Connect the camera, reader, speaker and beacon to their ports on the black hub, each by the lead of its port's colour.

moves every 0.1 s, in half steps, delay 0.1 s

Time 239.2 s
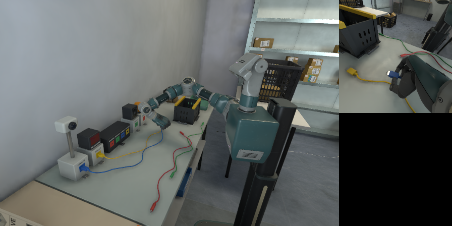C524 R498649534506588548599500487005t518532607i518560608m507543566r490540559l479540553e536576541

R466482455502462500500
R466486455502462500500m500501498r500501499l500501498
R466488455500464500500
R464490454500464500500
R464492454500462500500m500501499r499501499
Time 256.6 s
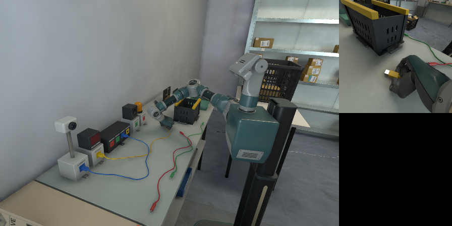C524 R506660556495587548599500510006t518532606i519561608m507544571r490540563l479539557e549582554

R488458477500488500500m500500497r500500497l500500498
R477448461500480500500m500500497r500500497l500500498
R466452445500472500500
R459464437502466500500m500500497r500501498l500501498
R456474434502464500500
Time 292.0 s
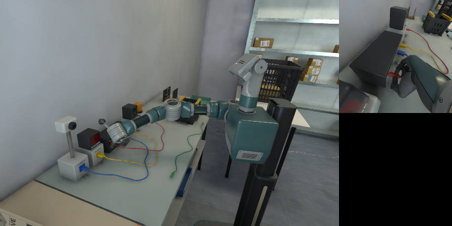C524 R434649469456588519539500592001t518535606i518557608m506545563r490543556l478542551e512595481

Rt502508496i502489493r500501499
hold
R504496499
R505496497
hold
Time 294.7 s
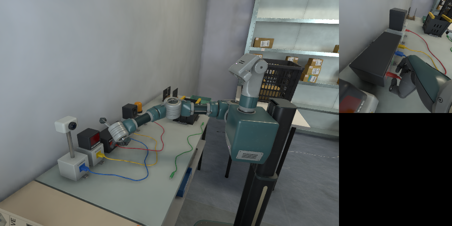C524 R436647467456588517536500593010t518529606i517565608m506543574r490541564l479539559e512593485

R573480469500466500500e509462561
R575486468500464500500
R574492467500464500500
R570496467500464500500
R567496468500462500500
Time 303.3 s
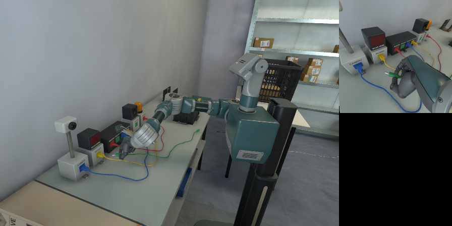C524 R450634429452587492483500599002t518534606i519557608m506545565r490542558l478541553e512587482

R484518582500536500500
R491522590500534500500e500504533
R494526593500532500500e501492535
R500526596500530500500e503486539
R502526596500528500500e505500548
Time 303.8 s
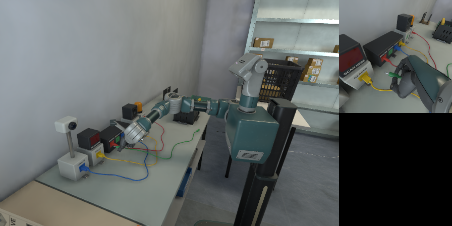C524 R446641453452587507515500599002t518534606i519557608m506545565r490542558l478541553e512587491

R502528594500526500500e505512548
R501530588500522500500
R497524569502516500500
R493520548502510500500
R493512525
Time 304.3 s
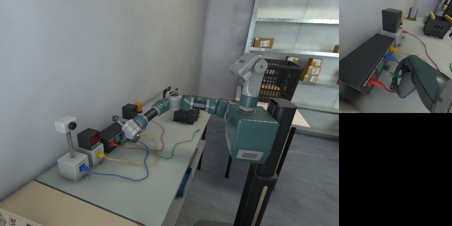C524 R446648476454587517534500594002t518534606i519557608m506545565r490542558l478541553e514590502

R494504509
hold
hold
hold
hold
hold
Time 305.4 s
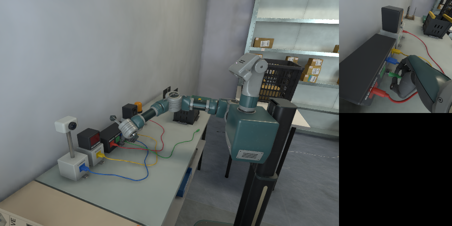C524 R443649480457588517537500593002t518534606i519557608m506545565r490542558l478541553e514591501

R494498501500500500500
R494498501
R494498501
R494498501500502500500
R496500499500504500500
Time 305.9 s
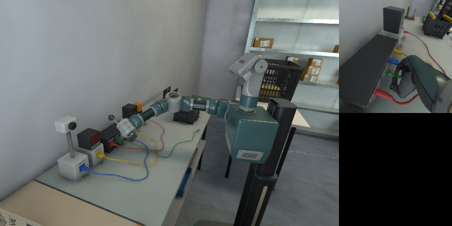C524 R441649481457589518538500592002t518534606i519557608m506545565r490542558l478541553e513591499

hold
hold
R500498500
hold
hold
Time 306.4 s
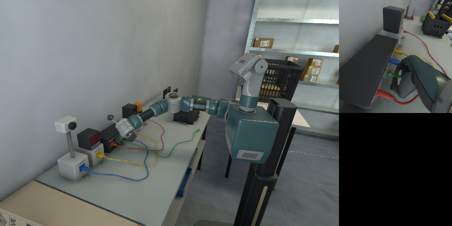C524 R441649481457589518540500592002t518534606i519557608m506545565r490542558l478541553e513591499

hold
R496498499t501505498i501494496m500500501
R492498500500502500500t501508496i502491494m500499500
R490498500500504500500t501509496i502490494m500500499r500501499l500501499
R487498502500506500500t502511495i502489494
R485498501t502512495i502487493m500501498
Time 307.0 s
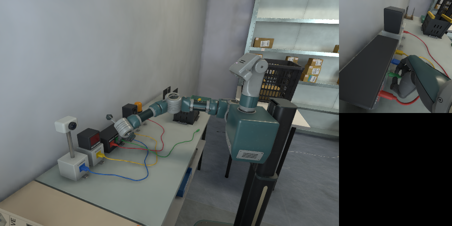C524 R439649481458589519541500591001t517534606i519557607m506544565r490542558l478541552e513592497

R485498501502502502500t503514493i502485491r500501499l500500499
R490498500502502502500t504516492i503483489
Rt504518490i504481487
Rt505519489i505480486
hold
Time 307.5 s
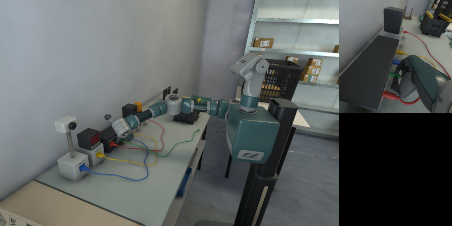C524 R438649481458588520544500590001t516536606i518557608m506545563r490543556l478542551e512593494

hold
R498498502500498500500
R502498500500496500500
R506498499
R506498499500498500500
R506498499
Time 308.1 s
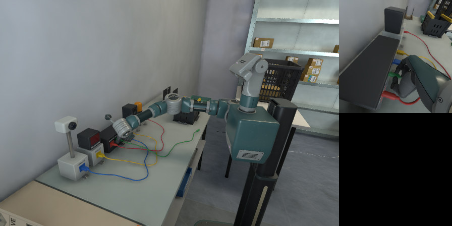C524 R438649481458588520542500591001t517535606i518557608m506545563r490543556l478542551e512592495

hold
hold
hold
R498498500
R494498501t502515492i503485490
R494498501t501505498i501494497
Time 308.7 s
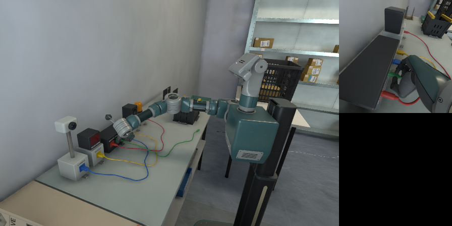C524 R438649481458589519541500591001t518535606i518557608m506545563r490543556l478542551e513592496

Rt501499500i500500499
R496498501t501498500i500501500
Rt501498500i500502500
Rt501497501i500502500
Rt501495501i499506500m500499502r500499501l500499501
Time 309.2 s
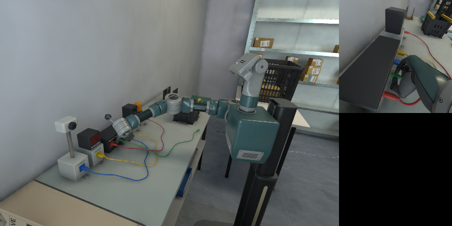C524 R437649482458589519541500591004t517533606i518559608m506545563r490543556l478542551e513592495

Rt500495501m500499505r500500503
Rt500498500m500498507r500499504l501498505
Rt500501500i500501500m500499507r500497505l501499504
Rm500500506r500498506
Rl501499503
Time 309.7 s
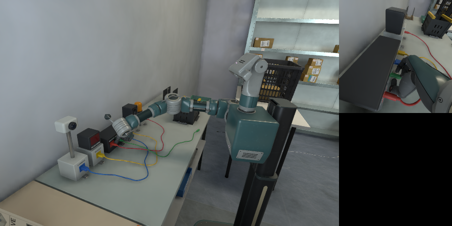C524 R437649482458589519541500591009t518529607i518564608m506543571r490541561l478540555e512592495

R507498497m500500503r500500504l501499503
R513494496
R521486498500504500500t499497500i499503500m500500501l500500502
R544480506500512500500t499496500i499504500
R568474515500522500500e509466536
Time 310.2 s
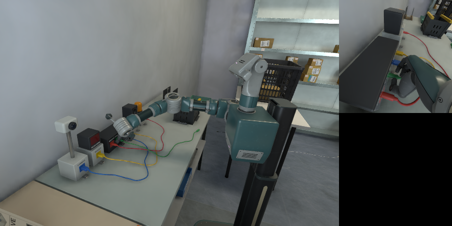C524 R439648482458589520542500591009t518530607i518565608m506543574r490540566l479539558e513591497

R583476526500530500500e511450537
R588482529500536500500e516442534
R588490531500538500500e517446530
R587492533500538498500e518444524
R585494535500538498500e522444525
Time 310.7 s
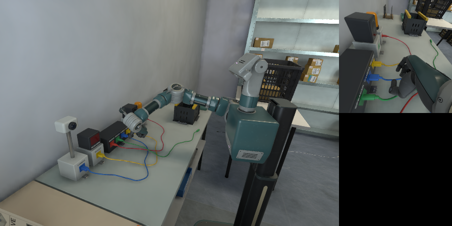C524 R460643489463588530565501576015t517526607i517568608m506543574r490540566l479539559e517578508

R585496535500538498500e523458531
R585498535500538498500e524464533
R585498537500538500500e525474539
R585498537500538500500e527486548
R585500537500538498500e530494555
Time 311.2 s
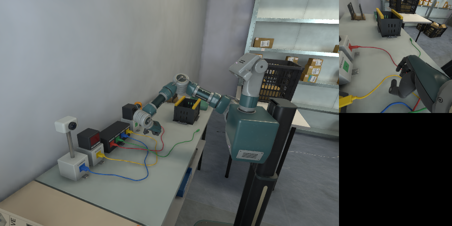C524 R485642500477588542588501547015t517526607i517568608m506543574r490540566l479539559e525566520

R583502536500538498500e532498555
R583504536500538500500e536500558
R583504536500538500500
R583504536500538498500
R580506538500538498500
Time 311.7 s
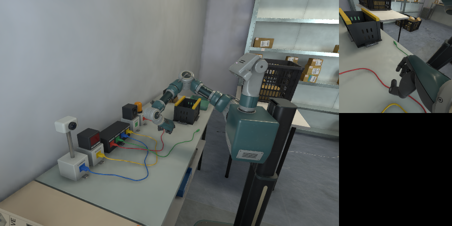C524 R506643510491588547598501518015t517526607i517568608m506543574r490540566l479539559e533565532

R580506538500538500500e557518566
R582506538500536500500
R582508538500536498500
R580510538500536498500
R580512538500536500500
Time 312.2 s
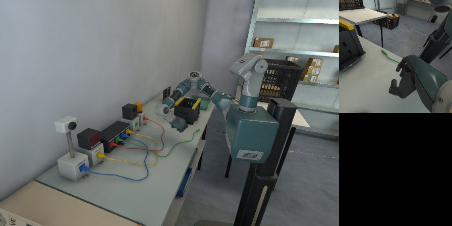C524 R530645522509588547598500481015t517526607i517568608m506543574r490540566l479539559e553570553

R580512540502536500500
R580514540502536498500e601550556
R576520537500536498500e608568551
R570524536500532500500e607568539
R557524529500524500500e591556526
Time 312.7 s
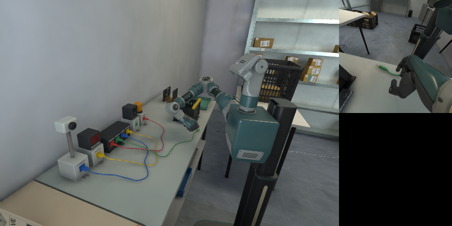C524 R550649532523588542588500452015t517526607i517568608m506543574r490540566l479539559e574580565

R543522520500518498500e566542515
R524518513502510498500
R509510506
R502504498
hold
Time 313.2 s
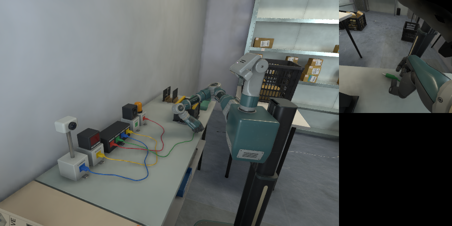C524 R560654537529587539580500440015t517526607i517568608m506543574r490540566l479539559e589589569

hold
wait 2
R502502498t500502499i500498499
R504506501500498500500t501506498i501494498m500500498r500500498l500500499
R506508503500496500500t500502499i500498499m499500500r499500500l500500501
R506508501t501506498i501495498m500500498r500500498l500501499
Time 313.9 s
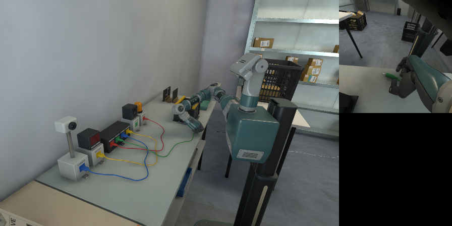C524 R560655537529587539581500441012t517528606i517566607m506543574r490540566l479539559e589590569

R506508501500498500500t500498501i500500501m500500501r500500501l500500501
R506508501t500501499i501496499m500500499r500500499l501500499
R506510503t500497501i500502501m500500502r500500501l501500501
R506510503
R504508503t500498501i499503501l500500501
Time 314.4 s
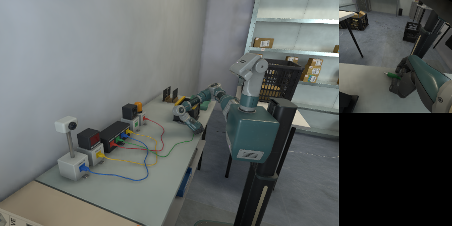C524 R561658539528587539582500442008t518530605i518563607m506543573r490540565l479539559e590590569

R504508501
R506510501
R506510503
R500498498
hold
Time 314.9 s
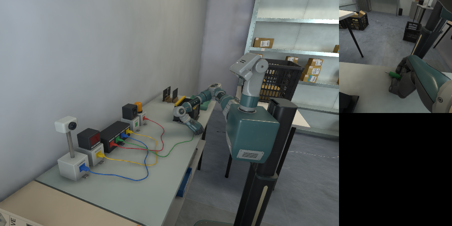C524 R562660539528587539582500442011t518529606i518565607m506543575r490540566l479539560e590591569

Rt499500501
hold
hold
hold
hold
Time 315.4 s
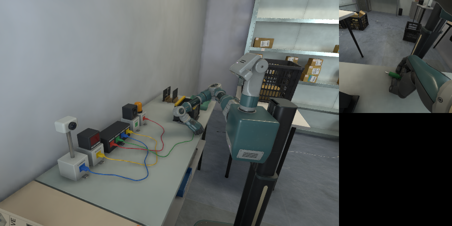C524 R561660539528587539582500442011t518528607i517566608m506543575r490540566l479539560e590591569

Rt500505500i501496500
R502498498i501495500
hold
R502502498t500502500i500495500
Ri500495500
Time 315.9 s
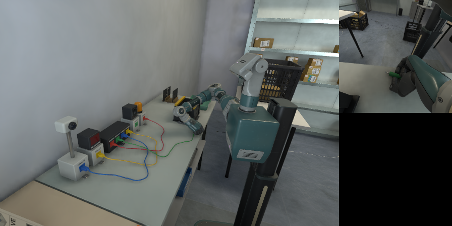C524 R562660539528587539582500442004t518533606i518560608m506543575r490540566l479539560e590591569

R501502496t499501500i500495500
Rt499499499i500499499
Rt500501498i501498498m500500498r500500499l500500499
Rt500504497i501496497m500500497r500500497l501500497
Rm500500497
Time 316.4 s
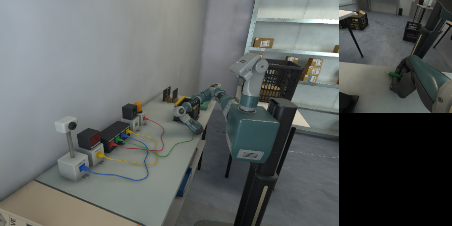C524 R561660539528587539582500442003t518533605i519558607m506543574r490540565l479539559e590591569

R502498498t500504499i500496499m500500497r500500497
R500490498500498500500t500502500i500498500m500500497r500500497l501500497
R496478497500494502500m500500497
R481464492502486502500m500500497r500500497
R465456489502478500500t500503499i501496499m500500497l500501498e466490497
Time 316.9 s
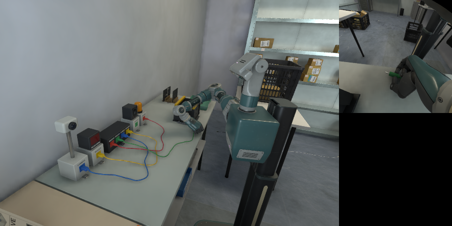C524 R560657539526588540583500445002t518534606i518558608m506543569r490540561l479539555e590591569

R452460487500470498500e443484491
R445468487500464498500
R441476487500464500500i500496498m500501499r500501499l500501499
R443482487500464500500e435470479
R443486487502462500500e439466478
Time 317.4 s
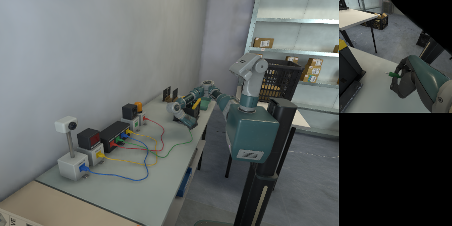C524 R544648536513588547597499475002t518534606i518558608m506544566r490541559l479541553e571584565

R443486487502462502500e445472477
R443488487500464502500e448478474
R443490489500464500500e452480474
R441494489502464500500e454484475
R443494489502464500500e461488478
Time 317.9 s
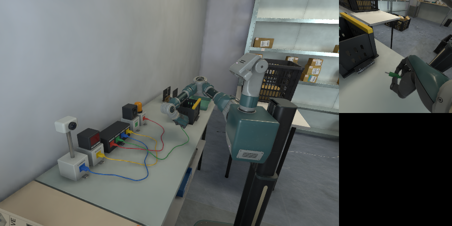C524 R529645534497587549600500506002t518534606i518558608m506544566r490541558l479541553e560578559

R443496489500462500500e464482475
R441496489500462502500e467468471
R441496489500464502500e469472472
R441496491500464500500
R439498490500464500500
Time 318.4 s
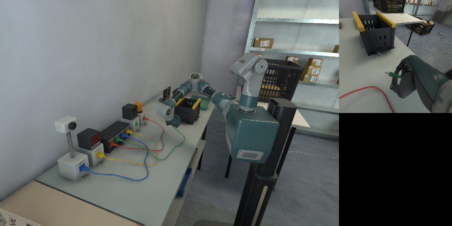C524 R512645531481587545592500539002t518534606i518558608m506544566r490541558l479541553e549572551

R439498490502462502500
R439500490502462502500i501495497r499501499
R438500492500464500500t500504499m500500499
R436500492500464500500t500505498i501494496m500501498r500501498l500501499
R434502491500462502500t501504498i501495497r500501498
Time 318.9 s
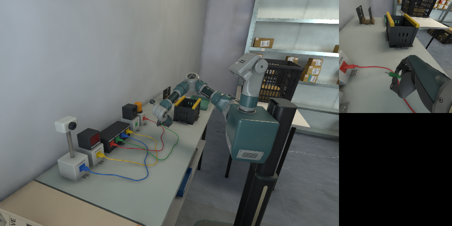C524 R492645529466587535571500570002t518534606i518557608m506545565r490542558l479541552e542571545

R434504493502462502500t501505498i501494497
R434504495502464500500t501506498m500500499l500500499
R432506495500466500500t501507497i501493496
R433506497500468502500t501508497
R441508501500474502500
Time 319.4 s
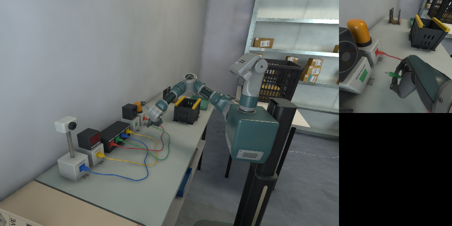C524 R473647528456587522544500590002t518534606i519557607m506545563r490543556l478542551e538571542

R451508503500480502500
R467506502500488500500t501507497
R482502501500494500500
R492500498t500506497i501494497
Rt501503498i501496498
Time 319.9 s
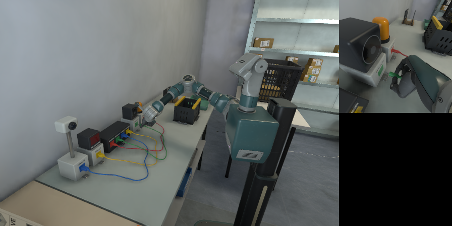C524 R464648529454587517535500594002t518534606i518557607m506545563r490543556l478542551e536573540

Rt500502499
Rm500500501r500500501l501500501
Rt500503499
Rm500499502
hold
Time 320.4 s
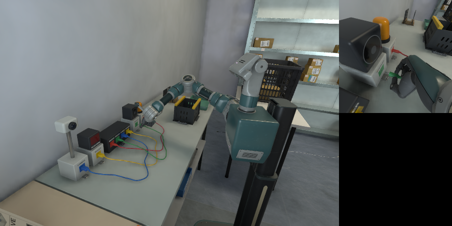C524 R464648528454587517535500594002t518534606i519557608m506545564r490542557l479542552e536573540

hold
R497502504500500498500
R495504507499500496500
R493504507
R491500504
R491498502
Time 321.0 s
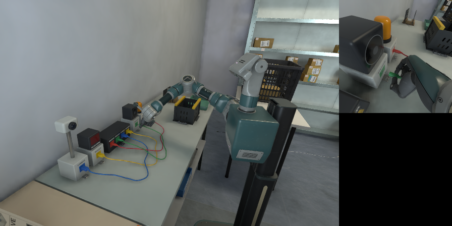C524 R463649530456588516535500594002t518534606i519557608m506544565r490542557l479542552e536573540

R494498501
R496500501
R494498501500502498500
R494498501
R494498499500502500500
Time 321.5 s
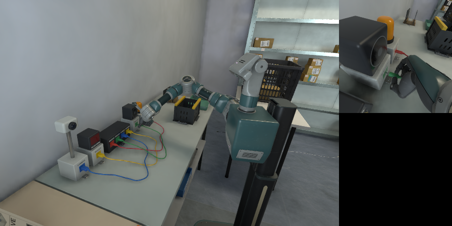C524 R461649531457589516535500594002t518534606i519557608m506544565r490542557l479542552e535574539

hold
Rt501504498
Rt501503499i500497499
Rr500500501
Rl500499501
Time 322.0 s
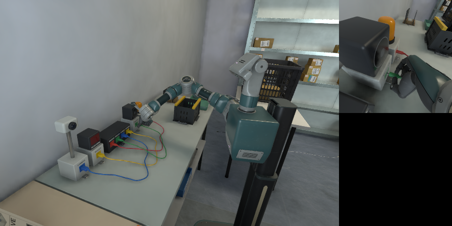C524 R460649531457589517536500593002t518534606i518557608m506544565r490542557l479542552e534574539

hold
Rt501504498i501495497
R496498499500502500500t502508497i502493496
R492498500500504500500t502510495i502491494m500501499r500500499l500501499
R487498502500506500500
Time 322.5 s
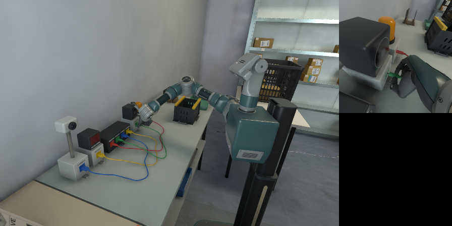C524 R459649531457589517538500593001t518535606i519557607m506544565r490542558l478541553e534575538

R485498501t502512494i502488493m500501498r500501498
R485496501500504500500t503514493i503487492l500500499
R485496501500504500500t503516492i503485491
R487496502t504517490i504483489
Rt504519489i504481487
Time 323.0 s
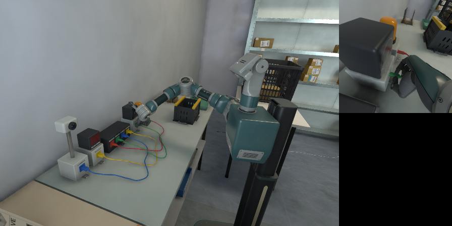C524 R457649532458589519541500591001t517535606i518557608m507545563r490543556l478541551e532575536

Rt505520488i505480486
hold
R491496502
R496496501
R502498500500496502500
R504498501
R506498499500498500500
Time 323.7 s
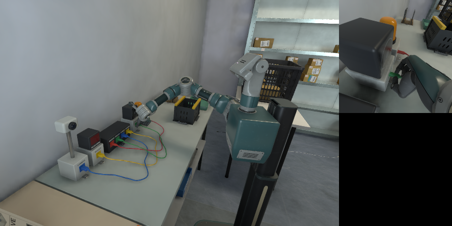C524 R457649532457589518540500592001t517535606i518557608m507545563r490543556l478541551e532575536

hold
hold
R498496500t503519489i504482487
R494496501t502513493i503487492
Rt501505498i501495498
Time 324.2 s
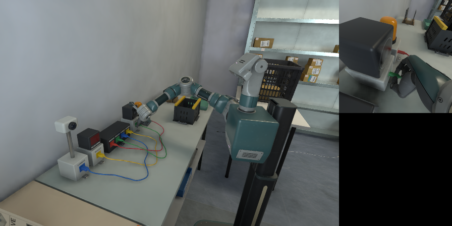C524 R457650532457589518539500592001t518535606i519557608m507545563r490543556l478541551e533575537

R494496501t500499500i500501500
Rt501499500
Rt501498500i500502500
Rt501497500i500502500
Rt501494502i499506500m500499502r500499501l500499501
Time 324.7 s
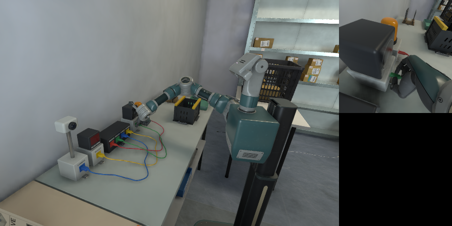C524 R456649532457589518539500592003t517534606i518559608m507545563r490543556l478541551e533575537

Rt500495501m500499505r500500503l501499504
Rt500499500m500498507r500498506l500499503
Ri500501500m500499507r500499503l501499506
Rm500500506r500497504
Rr500498504l501499504
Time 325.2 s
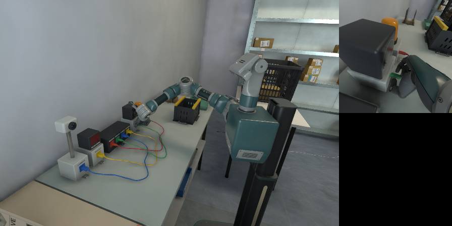C524 R456649532457589518539500592010t518529606i518564608m507543570r490541561l478540555e533575537

R505498497m500500503l500500502
R511488496
R515476495t499497500i499503500r500501501l500500501
R526456491t499493501i499506500r500501501
R538442485t499494501
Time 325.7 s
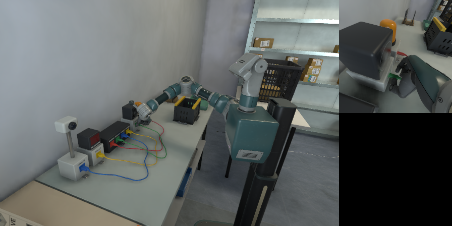C524 R459646532457589518539500592011t517529606i517566608m507543574r490540565l478539559e535572539

R547436480t500496500
R553442478
R551454479
R542468484
R529480487
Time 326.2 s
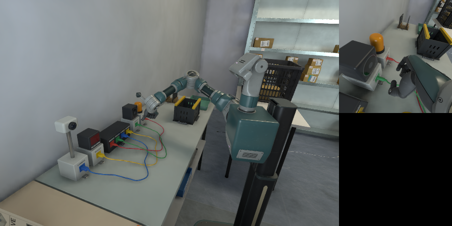C524 R470632527457589518539500592018t517524606i517570608m507543574r490540566l478539560e542566543

R518488491e508488502
R509494494
hold
hold
hold
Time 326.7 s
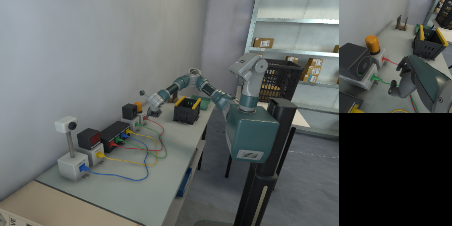C524 R474629526457589518539500592018t517524606i517570608m507543574r490540566l478539560e544563543

hold
hold
hold
hold
hold
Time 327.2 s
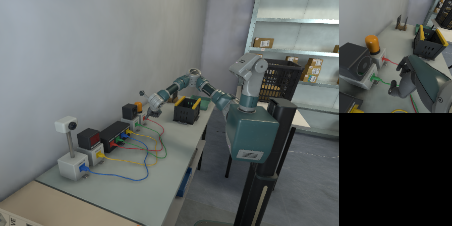C524 R474630526457589518539500592018t517524606i517570608m507543574r490540566l478539560e544563543

hold
hold
hold
hold
hold
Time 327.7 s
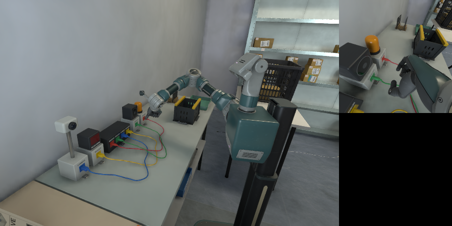C524 R474630526457589518539500592018t517524606i517570608m507543574r490540566l478539560e544563543

done
